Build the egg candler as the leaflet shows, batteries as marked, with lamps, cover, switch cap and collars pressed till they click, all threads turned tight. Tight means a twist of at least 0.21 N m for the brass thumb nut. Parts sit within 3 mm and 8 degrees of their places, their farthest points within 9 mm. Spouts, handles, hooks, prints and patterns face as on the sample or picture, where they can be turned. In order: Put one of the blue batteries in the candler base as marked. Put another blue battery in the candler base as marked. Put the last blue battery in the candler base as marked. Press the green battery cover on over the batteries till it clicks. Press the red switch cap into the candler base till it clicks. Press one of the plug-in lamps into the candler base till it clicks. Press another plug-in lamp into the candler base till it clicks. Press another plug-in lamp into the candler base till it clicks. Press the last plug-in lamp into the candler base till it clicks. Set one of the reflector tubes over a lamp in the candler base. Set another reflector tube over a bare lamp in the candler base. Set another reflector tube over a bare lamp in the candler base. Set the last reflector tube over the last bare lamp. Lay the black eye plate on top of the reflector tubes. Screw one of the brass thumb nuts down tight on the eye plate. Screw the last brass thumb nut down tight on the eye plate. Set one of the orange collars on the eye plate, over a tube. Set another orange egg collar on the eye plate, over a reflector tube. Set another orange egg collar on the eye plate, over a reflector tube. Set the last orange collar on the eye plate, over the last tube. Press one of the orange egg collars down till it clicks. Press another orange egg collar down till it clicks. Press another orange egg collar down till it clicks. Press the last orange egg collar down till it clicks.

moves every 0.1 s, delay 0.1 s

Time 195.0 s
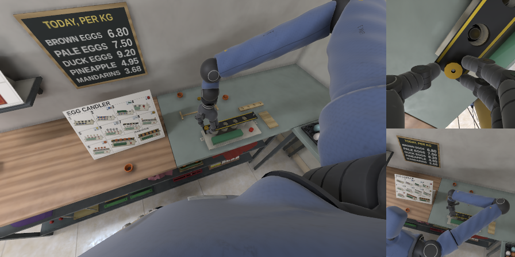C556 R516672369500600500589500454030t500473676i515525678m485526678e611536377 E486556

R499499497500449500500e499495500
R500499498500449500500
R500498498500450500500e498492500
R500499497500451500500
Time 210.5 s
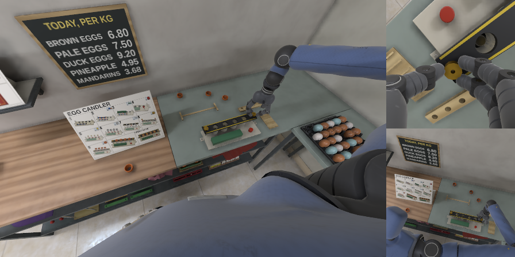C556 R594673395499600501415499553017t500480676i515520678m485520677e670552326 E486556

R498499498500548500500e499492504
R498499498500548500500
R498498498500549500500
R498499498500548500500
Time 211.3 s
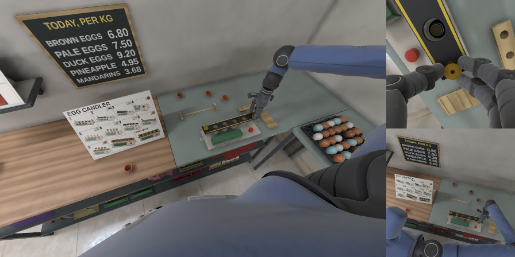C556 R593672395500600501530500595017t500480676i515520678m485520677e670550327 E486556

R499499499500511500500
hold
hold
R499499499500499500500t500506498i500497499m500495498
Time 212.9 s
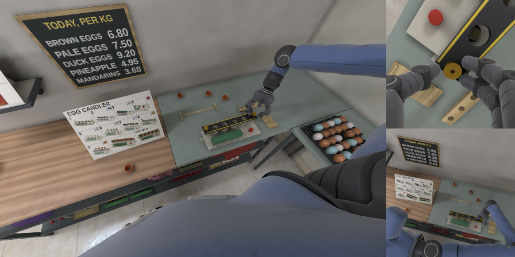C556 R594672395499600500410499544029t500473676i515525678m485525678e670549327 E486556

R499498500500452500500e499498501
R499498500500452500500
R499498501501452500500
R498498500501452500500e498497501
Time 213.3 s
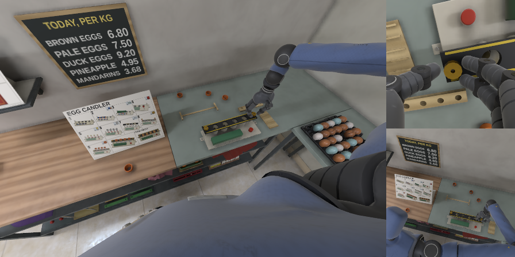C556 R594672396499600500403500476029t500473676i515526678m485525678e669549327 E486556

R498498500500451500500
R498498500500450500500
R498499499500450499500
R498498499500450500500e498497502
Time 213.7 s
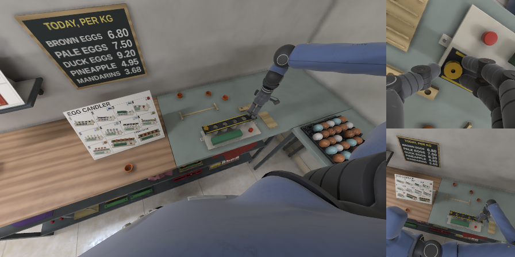C556 R594673396500600500436500423029t500473676i515526678m485525678e669548328 E486556

R498498499500450500500
R498497500500449500500
R498498499500450500500e500496501
R498498498500450500500
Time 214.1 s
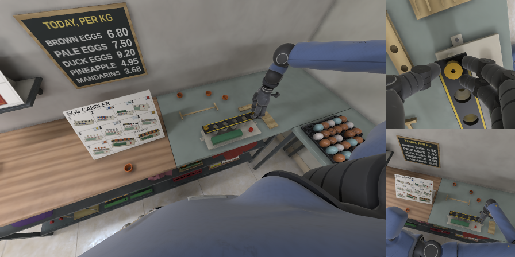C556 R593671396500600500505500400029t500473676i515526678m485525678e668546329 E486556

R498498498500450500500
R498498498500449500500
R498498498500450500500e499498501
R498498497500450500500
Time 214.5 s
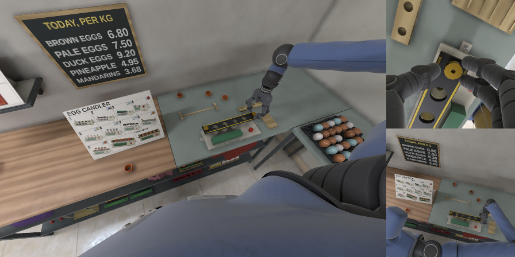C556 R593672396500600500571500429029t500473676i515526678m485525678e668546329 E486556

R498498498500450500500
R499498497500450500500e501497499
R499499497500450501500t500504500i500495500m500496500
R499498498500451501500
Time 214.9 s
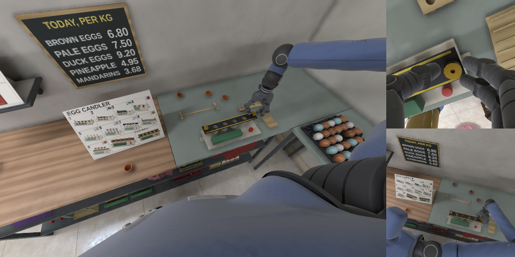C556 R592671395500600500600500504028t500474676i515525678m485525678e668544330 E486556

R500499497500453500500t500504500e501497499
R500498498500461500500t500499500i500501500m500501500
R499498498500473500500t500502499i500499499m500499499
R499499498500493500500t500507498i500494498m500495499
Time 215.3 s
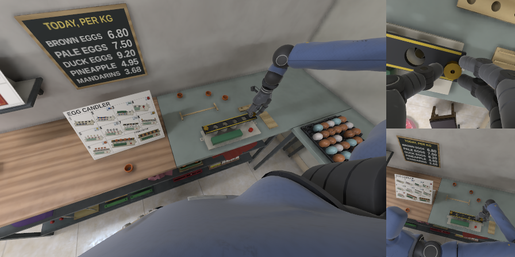C556 R592672395500600500582500557023t500477676i515522678m485522678e668543330 E486556

R499498499500513500500t500512496i500491497m500491497
R499498500500530500500i500492498m500492498
R499498500500542500500i500493498m500492498
R499498500501548499500e499502501
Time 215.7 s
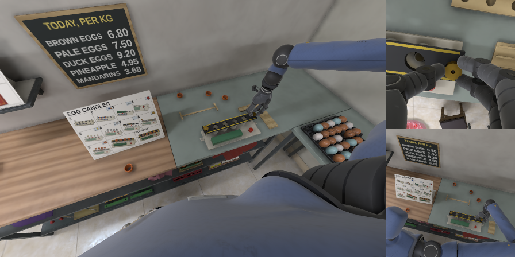C556 R592672395499600500597501523016t500481675i515519677m485520677e668544329 E486556

R499498500501549499500
R499498500500549500500t500509497
R500498500500549500500i500493498e501504499
R500498500500548500500
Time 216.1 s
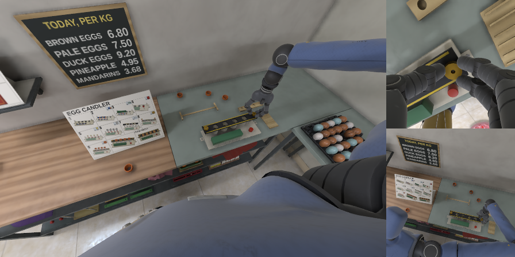C556 R593672396500600500589500455016t500481675i515518677m485520677e668545329 E486556

R500498500500549500500e501501499
R500498499500549500500
R500498499500549500500
R500498499500549500500
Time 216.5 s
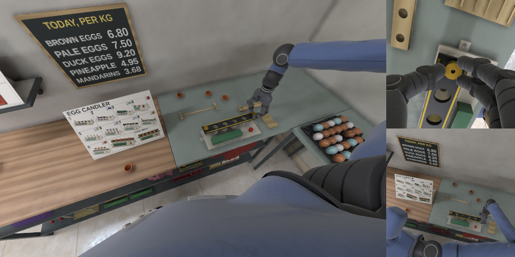C556 R593672396499600500538500407016t500481675i515518677m485520677e668546329 E486556

R500498499500548499500e500502500
R500498499500548499500
R500498499500549500500
R500498499501548500500e501501498
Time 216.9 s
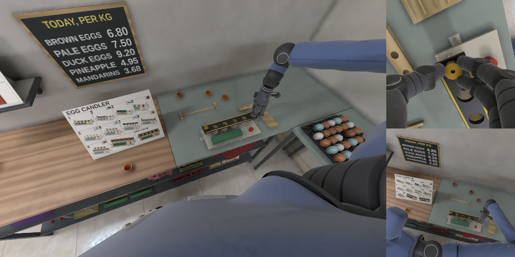C556 R594671396500600500468500405016t500481675i515518677m485520677e669546328 E486556

R500498498501548500500
R499498498500549500500
R499498498500549500500
R499498498500548500500
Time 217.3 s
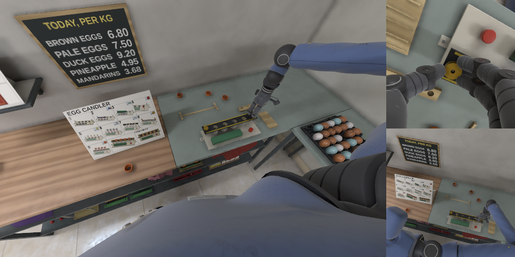C556 R594672396500600501414500449016t500481675i515518677m485519677e669548327 E486556

R499498498500548500500
R499498498500549500500
R499498498500549500500
R499498498500548500500
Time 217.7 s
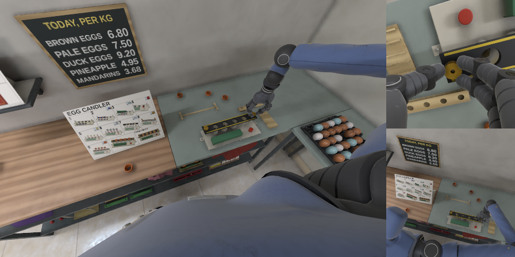C556 R594672395500600500401500517016t500481675i515518677m485519677e670550327 E486556

R499498498500549500500
R498498499501549500500
R498498499501549500500
R498498499500549500500
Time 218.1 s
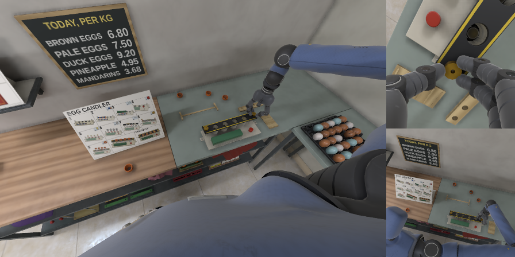C556 R594672395500600501436499577016t500481676i515518677m485519677e670552326 E486556

R498498499500548500500
R498498499500548500500e499491504
R498498499500549500500
R498498499500548500500
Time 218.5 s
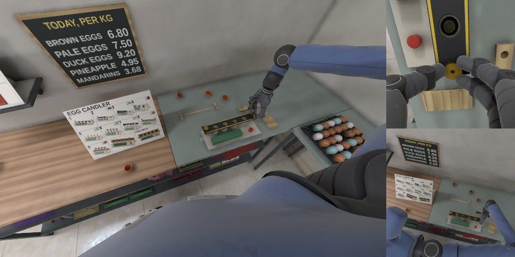C556 R593672395500600500501500600016t500480676i515518677m485519677e670550327 E486556

R498498499501538500500
R499498499501527500500
R499498499500514500500e500499501
hold
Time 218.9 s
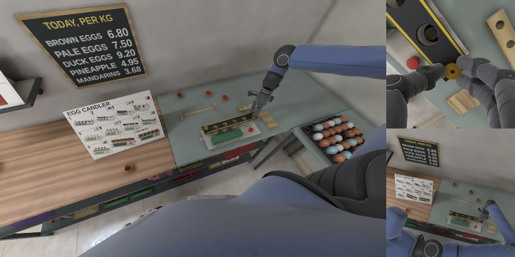C556 R593672395500600501540500591016t500481676i515518677m485519677e670551327 E486556

hold
hold
R499498499500499500500t500506498i500496499m500495498
R499498499500496500500t500502500i500499500m500499500
R500498499500489500500t500499500i500501500m500501500
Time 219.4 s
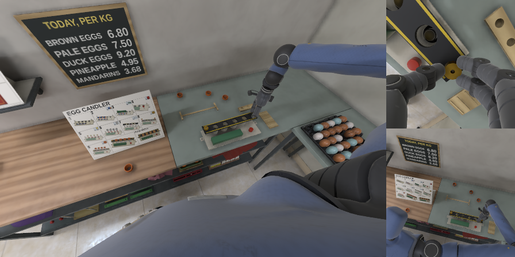C556 R593672395499600500539500592016t500480676i515518677m485519677e669550327 E486556

R500498499501480500500t500498500i500502500m500502500
R500499498501467500500t500497500i500503500m500504500
R501499498500457499500t500497500i500504500m500504500e500498500
R501499499500452499500
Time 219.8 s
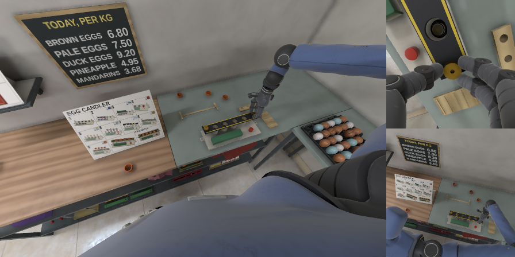C556 R593672394500600501497499600023t500477676i515521678m485523678e670550327 E486556

R500498500500451500500
R501499499500452500500t500499500m500501500e501499500
R501498499500452500500t500498500i500502500m500501500
R500498500500452500500
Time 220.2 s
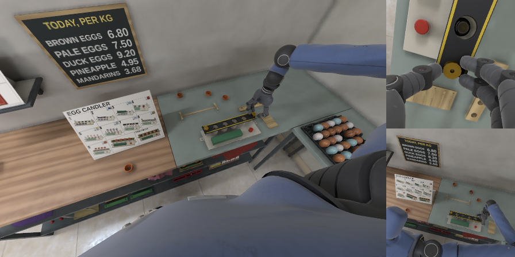C556 R594672395500600501432499573026t500475676i515523678m485524678e670550327 E486556

R500499500500452500500t500498500m500501500
R500498500500451500500
R500498500500452500500
R499498500500452499500
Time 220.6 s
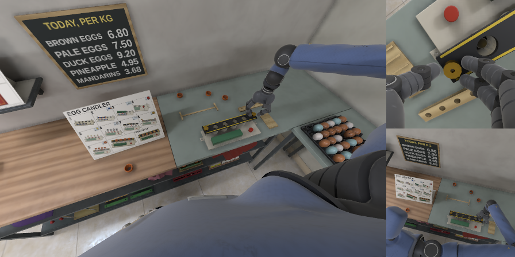C556 R594672395499600500401499512029t500473676i515525678m485525678e670550326 E486556

R499499500500452499500i500501500
R498498501500452500500
R498498501500452500500
R498498500500452500500
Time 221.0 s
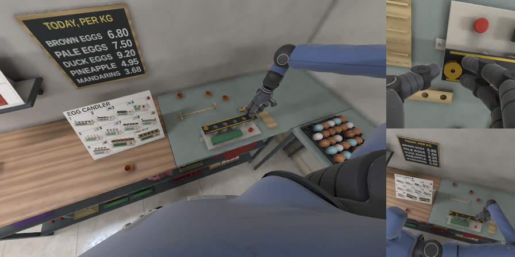C556 R594672396500600500417500445030t500473676i515526678m485525678e669550327 E486556

R498498499500452500500
R498498499500452500500
R498499499500451500500
R498499499500450500500
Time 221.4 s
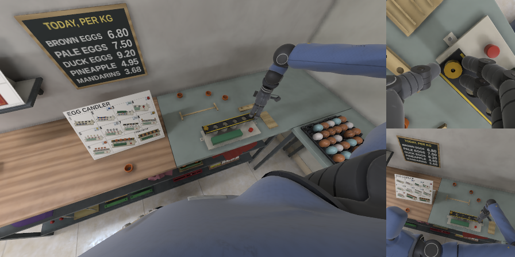C556 R593672396500600500473500404030t500473676i515526678m485525678e669551328 E486556

R498499499500450500500
R497498499500450500500
R497498498500450500500
R498498498500450500500
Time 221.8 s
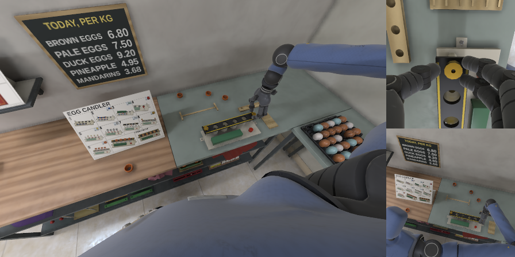C556 R593672396500600500545500410030t500473676i515526678m485525678e669551328 E486556

R498498498500449500500
R498498498500450501500
R499498498500451501500
R499499497500452500500
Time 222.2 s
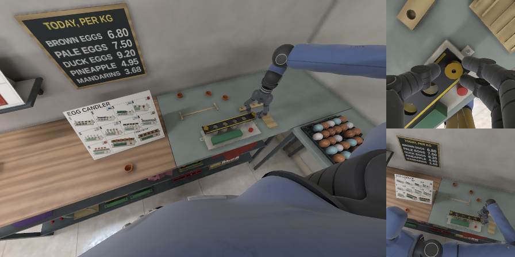C556 R592672396500600500589500455030t500473676i515526678m485525678e669551328 E486556

R499499497500452500500t500501500i500499500m500499500
R499498497500452500500t500504500i500496500m500496500
R500498497500452500500
R500499497500458500500t500504500i500496500m500496500
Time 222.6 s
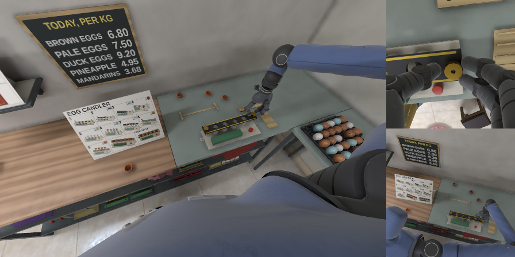C556 R592672395500600500597500524026t500475676i515524678m485523678e669552328 E486556

R500499498500467500500t500503500i500496500m500496500
R499498499500484500500i500498500m500498500
R499498499500505500500t500506498i500496499m500496499
R498498500500524500500t500508497i500494498m500494498
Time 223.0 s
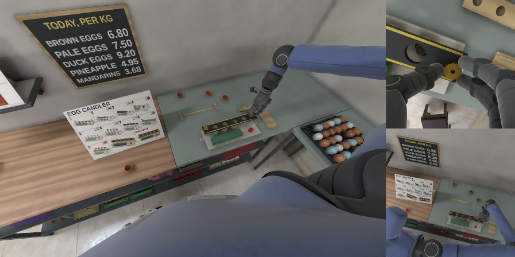C556 R592672395500600500584500554019t500479676i515520678m485520678e669552327 E486556

R498498500501538500500t500506497i500495498m500495498
R499498500501546500500t500505498m500495498
R499498500500549500500t500505498m500494497
R499498500500549500500t500507497i500495498m500493497
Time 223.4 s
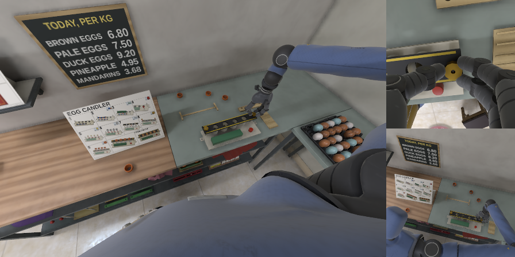C556 R592672395500600500600500496016t500481675i515519677m485520677e669554327 E486556

R499498501500549500500
R500498500500549500500t500508498i500494498m500492498
R500497500500549500500
R500497500500549500500
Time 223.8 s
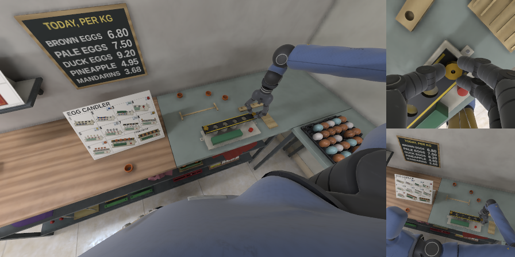C556 R593672396499600500573501431015t500481675i515519677m485520677e669555327 E486556

R500498500500548499500t500508497i500493498m500491497e498480506
R500498499500548499500
R500498499501554499500
R500498499501556500500
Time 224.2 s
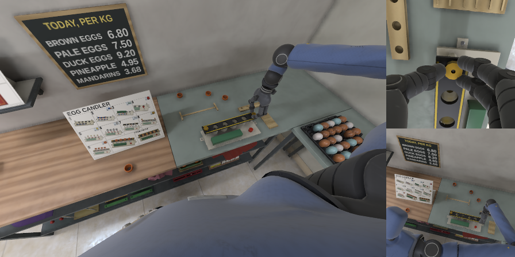C556 R593672396500600500513500401015t500482675i515519677m485519677e669551328 E486556

R500498499500551500500
R500498499500549500500
R500498499500549500500
R500498498500549500500
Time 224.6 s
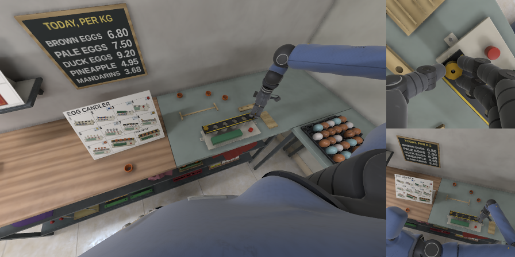C556 R594672396500600500443500418015t500481675i515519677m485519677e669553327 E486556

R500498498500548500500
R499498498500548500500
R499498498500549500500
R499498498500548500500
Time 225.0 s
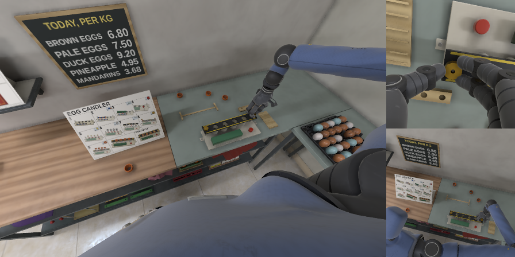C556 R594672396500600500403500475015t500481676i515518677m485519677e670554326 E486556

R499498498500548500500
R498498498500549500500
R498498498500549499500
R498498498501549499500e498482506
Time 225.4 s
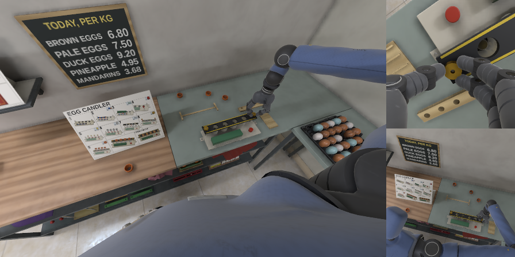C556 R594673395500600500410500544015t500481676i515518677m485518677e670556326 E486556

R498498498501548500500
R498497498501555500500e499481504
R498498498500556500500t500510496m500493498
R498498499500551500500
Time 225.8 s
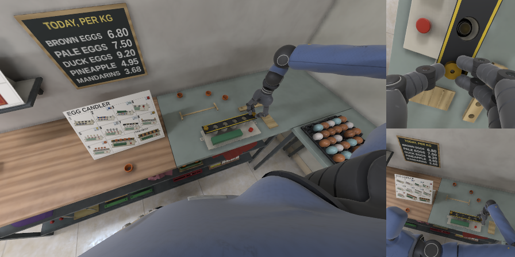C556 R593672395500600500460500592015t500480676i515517677m485518677e669550327 E486556

R498498499500548500500e501501500
R498498499501549500500
R498498499501541500500
R498498499500532500500
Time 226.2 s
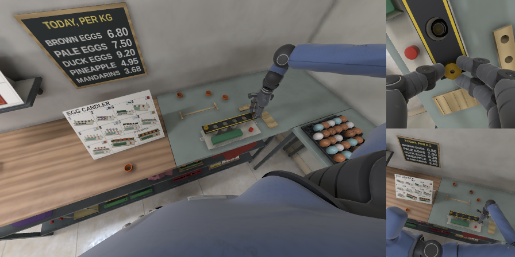C556 R593672395500600501520499598015t500481676i515518677m485518677e669550327 E486556

R498498499500518500500
hold
R499498499
R499498499500500500500
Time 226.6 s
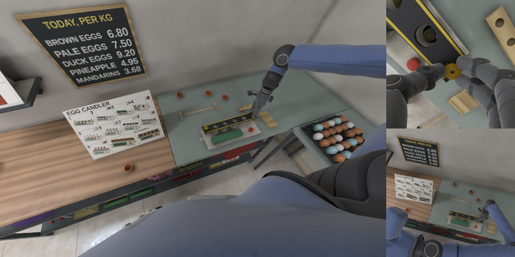C556 R593672395500600500541500591015t500481675i515518677m485518678e669551327 E486556

hold
Rt500507498i500496499m500494498
R499498499501499500500t500503499i500498499m500497499
R499498499501498500500t500499500i500501500m500501500
R499498499500491500500t500498500i500502500m500502500
R499498499500483500500t500497500i500503500m500503500e500497501
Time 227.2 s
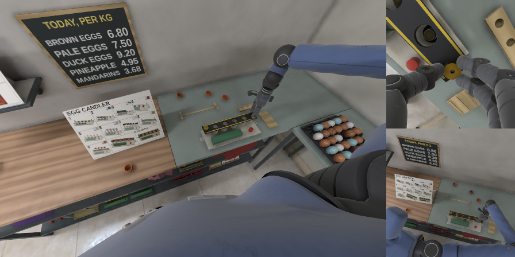C556 R593672395500600501539499592017t500479676i515519677m485519678e669551327 E486556

R500498499500471500500t500497500i500504500m500504500
R500498498500460500500t500497500
R501499498500453500500m500503500
R501499499500451500500i500502500e501498500
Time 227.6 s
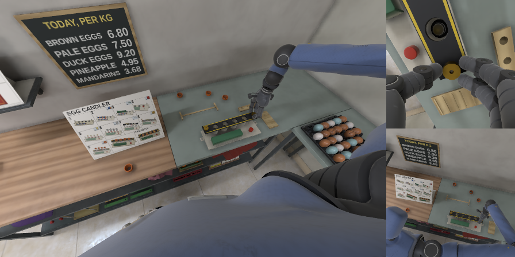C556 R593672395500600501493499600025t500476676i515522677m485523678e670550327 E486556

R501498499500451500500t500499500i500502500m500502500
R501498500500452500500t500498500
R500498500500452500500
R500498500500451499500i500501500e499497502
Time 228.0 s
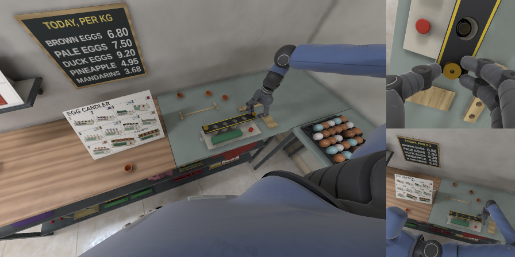C556 R594672395499600500429499571028t500474676i515524677m485525678e670550327 E486556

R500498500500452499500
R500498500500452500500
R500499500500452500500e499497500
R499499500500452500500
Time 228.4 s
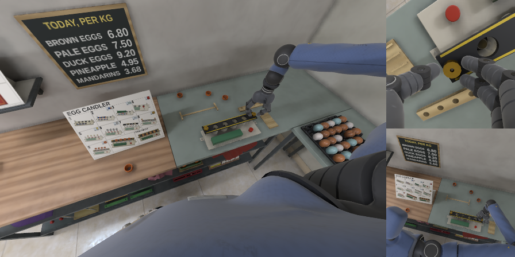C556 R594672395500600500400500508029t500473676i515525678m485525678e669548327 E486556

R498498501500452500500
R498498500500452500500
R498498500500451500500e500497501
R498498499500452500500
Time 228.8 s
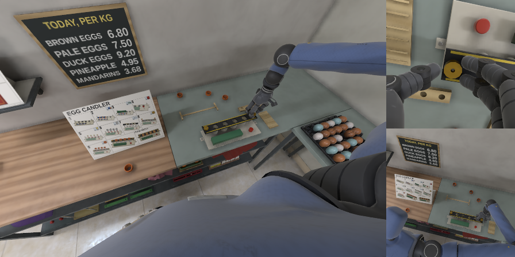C556 R594672396500600500419500442029t500473676i515525678m485525678e669547328 E486556

R498498500500452500500
R498499499500452500500
R498499499500451500500e500497501
R498498499500450500500
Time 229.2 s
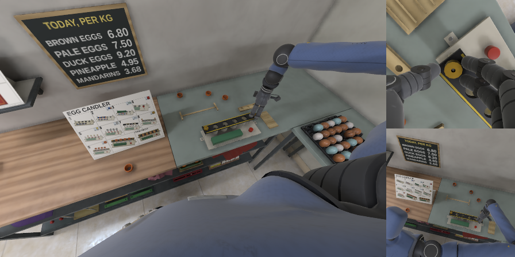C556 R593672396500600500476500403029t500473676i515525678m485525678e668547329 E486556

R498498499500449500500
R498498498500449500500e499498501
R498498498501450500500
R498498498501450500500
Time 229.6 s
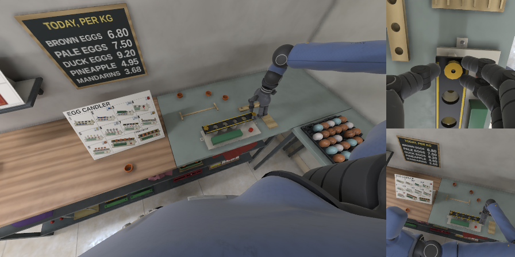C556 R593672396500600500549500413030t500473676i515525678m485525678e668545329 E486556

R498498497500450500500e499498501
R498498497500449500500
R498498498500450500500
R499499497500451500500e501498499
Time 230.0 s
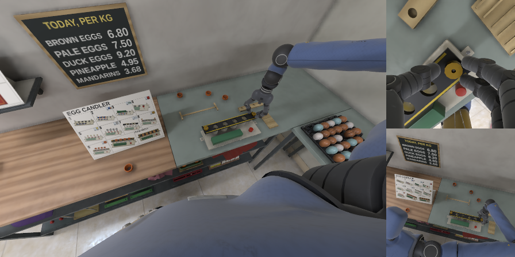C556 R592672396500600501595500468030t500473676i515525678m485525678e668545330 E486556

R500499497500452500500t500504500i500496500m500496500
R500498498500452500500
R500498497500455500500m500496500e499499500
R499498498500465500500t500503500i500496500m500496500
